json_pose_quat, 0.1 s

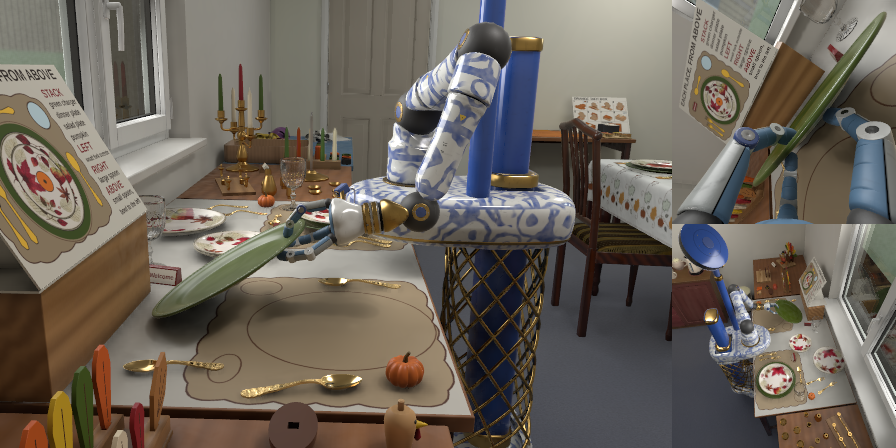R 351 388 163, 99 -2 -16, -16 0 -99, 61, tips 0 9 134, 39 36 146, -40 35 147. Base. Camera 260 1462 457, 0 -97 -25, -100 0 2
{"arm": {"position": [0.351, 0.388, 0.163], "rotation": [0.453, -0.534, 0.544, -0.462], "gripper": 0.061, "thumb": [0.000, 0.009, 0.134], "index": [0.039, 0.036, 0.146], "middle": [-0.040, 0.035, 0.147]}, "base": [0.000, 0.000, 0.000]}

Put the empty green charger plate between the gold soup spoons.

{"arm": {"position": [0.321, 0.388, 0.187], "rotation": [0.465, -0.524, 0.534, -0.473], "gripper": 0.046, "thumb": [0.000, 0.025, 0.115], "index": [0.038, 0.016, 0.146], "middle": [-0.038, 0.015, 0.146]}}
